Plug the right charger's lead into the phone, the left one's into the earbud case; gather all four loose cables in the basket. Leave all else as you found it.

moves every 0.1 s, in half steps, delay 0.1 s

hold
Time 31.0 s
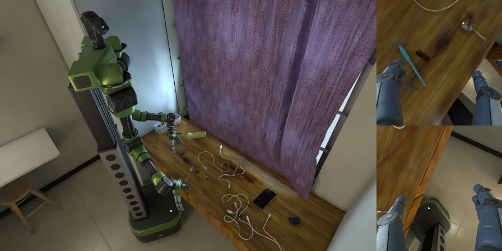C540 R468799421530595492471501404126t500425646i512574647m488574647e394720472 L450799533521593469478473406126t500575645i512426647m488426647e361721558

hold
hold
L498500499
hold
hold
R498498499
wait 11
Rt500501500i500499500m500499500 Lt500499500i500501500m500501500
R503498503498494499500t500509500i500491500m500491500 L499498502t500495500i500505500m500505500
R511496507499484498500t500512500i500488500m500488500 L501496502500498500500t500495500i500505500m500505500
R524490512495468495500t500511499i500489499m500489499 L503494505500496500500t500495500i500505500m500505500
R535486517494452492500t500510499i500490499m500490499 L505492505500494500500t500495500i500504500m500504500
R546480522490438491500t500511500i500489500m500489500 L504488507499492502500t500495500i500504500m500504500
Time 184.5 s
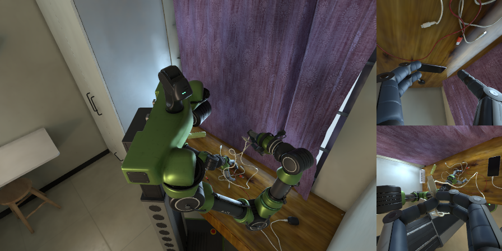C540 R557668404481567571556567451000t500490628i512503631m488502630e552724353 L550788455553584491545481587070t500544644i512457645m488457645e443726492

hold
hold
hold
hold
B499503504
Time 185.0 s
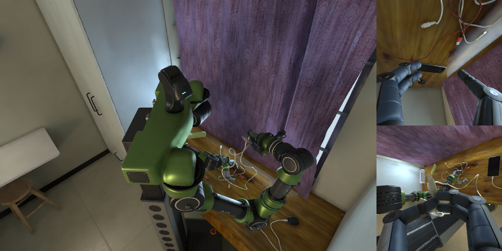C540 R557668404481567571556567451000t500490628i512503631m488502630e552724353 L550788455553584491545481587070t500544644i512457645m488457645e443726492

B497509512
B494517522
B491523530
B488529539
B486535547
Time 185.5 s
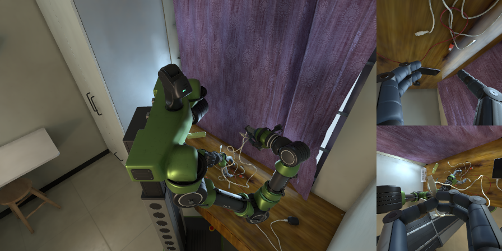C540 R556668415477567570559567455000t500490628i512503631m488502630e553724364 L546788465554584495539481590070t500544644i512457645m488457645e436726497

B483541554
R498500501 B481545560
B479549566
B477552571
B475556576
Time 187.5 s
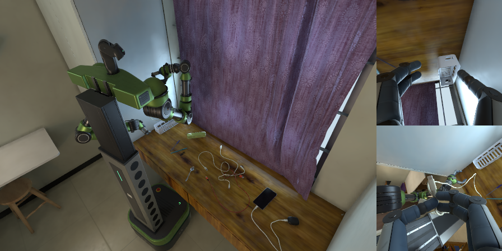C540 R426668563428568517570567526000t500489628i512503631m488502631e470724534 L379788581533584543444481581070t500544644i512457645m488457645e295726505

B494514519
B497507510
hold
hold
hold
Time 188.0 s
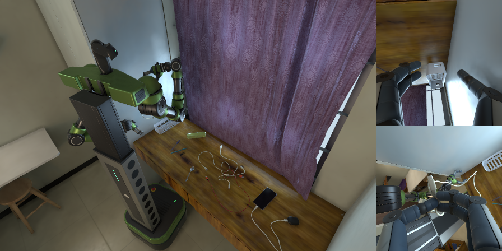C540 R414668567427568513568567531000t500489628i512503631m488502631e460724540 L366788582530584545439481577070t500544644i512457645m488457645e287727500

hold
hold
hold
hold
hold
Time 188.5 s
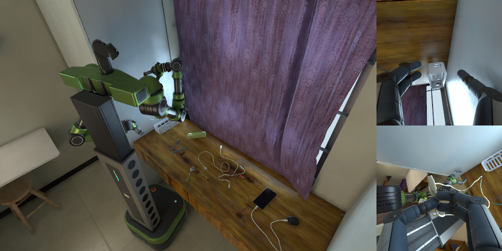C540 R415668567427568513568567531000t500489628i512503631m488502631e459724540 L366788582530584545439481577070t500544644i512457645m488457645e288726500

hold
hold
Rm500495497
hold
hold
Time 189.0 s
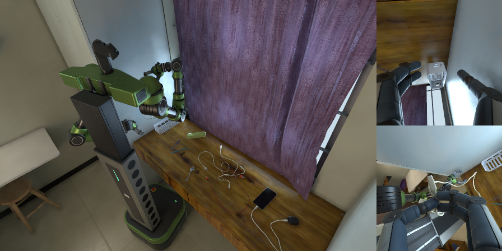C540 R415668567427567513568567531000t500489629i512503631m488502631e459724540 L366788582530584545439481577070t500544644i512457645m488457645e288726500

hold
hold
hold
hold
hold
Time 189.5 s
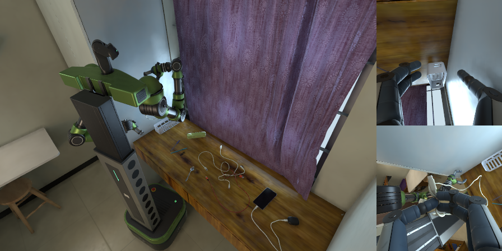C540 R415668567427567513568567531000t500489629i512503631m488502631e459724540 L366788582530584545439481577070t500544644i512457645m488457645e288726500

hold
hold
hold
hold
hold
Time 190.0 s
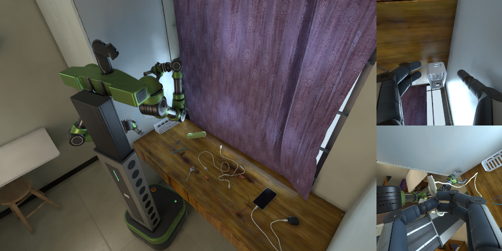C540 R415668567427567513568567531000t500489629i512503631m488502631e459724540 L366788582530584545439481577070t500544644i512457645m488457645e288726500

hold
hold
hold
hold
hold
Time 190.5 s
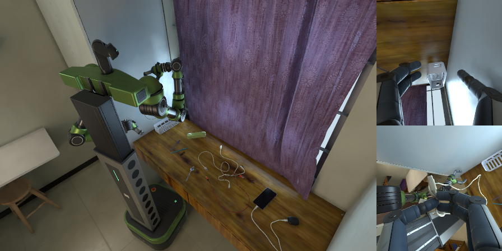C540 R415668567427567513568567531000t500489629i512503631m488502631e459724540 L366788582530584545439481577070t500544644i512457645m488457645e288726500

hold
hold
hold
hold
hold
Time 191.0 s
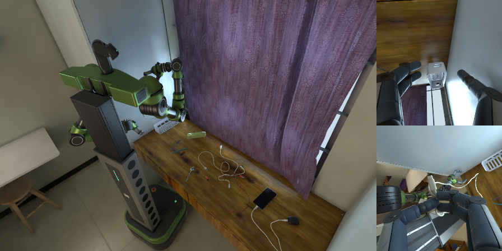C540 R415668567427567513568567531000t500489629i512503631m488502631e459724540 L366788582530584545439481577070t500544644i512457645m488457645e288726500

hold
hold
hold
hold
hold
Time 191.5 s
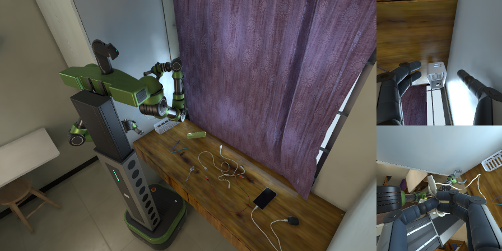C540 R415668567427567513568567531000t500489629i512503631m488502631e459724540 L366788582530584545439481577070t500544644i512457645m488457645e288726500

hold
hold
hold
hold
hold
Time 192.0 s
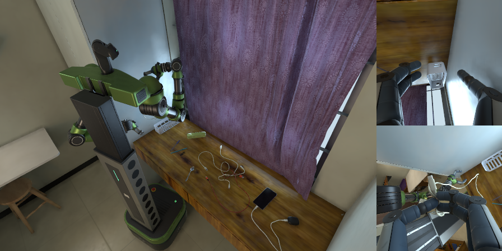C540 R415668567427567513568567531000t500489629i512503631m488502631e459724540 L366788582530584545439481577070t500544644i512457645m488457645e288726500

hold
hold
hold
hold
hold
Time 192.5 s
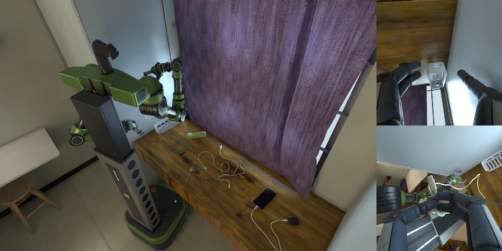C540 R415668567427567513568567531000t500489629i512503631m488502631e459724540 L366788582530584545439481577070t500544644i512457645m488457645e288726500

hold
hold
hold
hold
hold
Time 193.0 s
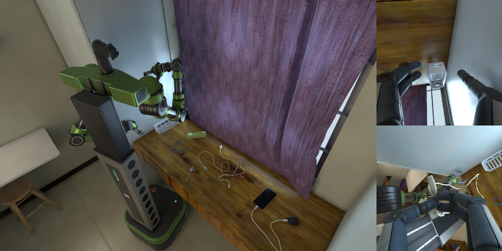C540 R415668567427567513568567531000t500489629i512503631m488502631e459724540 L366788582530584545439481577070t500544644i512457645m488457645e288726500

hold
hold
hold
hold
hold
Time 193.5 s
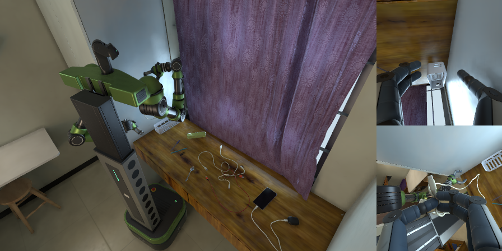C540 R415668567427567513568567531000t500489629i512503631m488502631e459724540 L366788582530584545439481577070t500544644i512457645m488457645e288726500

hold
hold
hold
hold
hold
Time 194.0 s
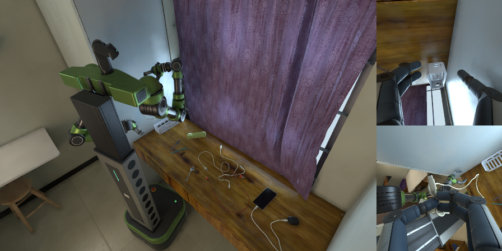C540 R415668567427567513568567531000t500489629i512503631m488502631e459724540 L366788582530584545439481577070t500544644i512457645m488457645e288726500

hold
hold
hold
R500498500500502500500
R502498507501504498500 L503500497
R506498518499508496500 L505500497498500499500
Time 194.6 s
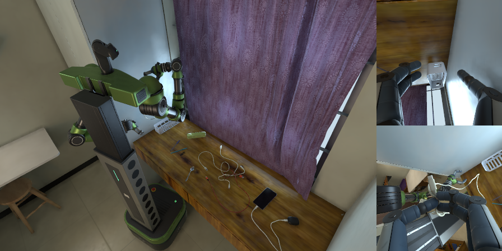C540 R415668567427568513568567530000t500489629i512503631m488502631e459724540 L366788582530584545439481577070t500544644i512457645m488457645e288726500

R507498529498514493500 L507500496
R510498540498518491500 L507500496496500501500
R513498551497524487500 L507500496
R516498566496528484500 L507500496496500501500
R518496579494534484500 L509502496
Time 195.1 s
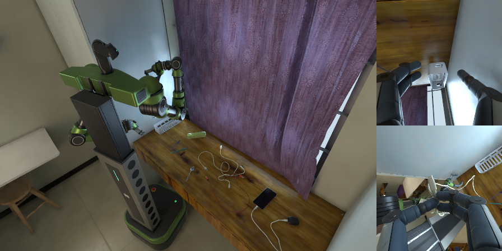C540 R417668574432571519574564523000t500489629i512503631m488502631e460721543 L368788581530585543439482577070t500544644i512457645m488457645e288727501

R521496592492540481500t500507496i500494496m500494496 L509500496496500499500
R524496604492544481500t500508495i500493495m500493495 L509500496
R527496617493550480500t500509495i500492495m500492495 L507500496496500499500
R530496628494556478500t500510493i500491494m500491494 L509502496
R530496636495560478500t500511492i500490493m500490493 L507502496496500501500
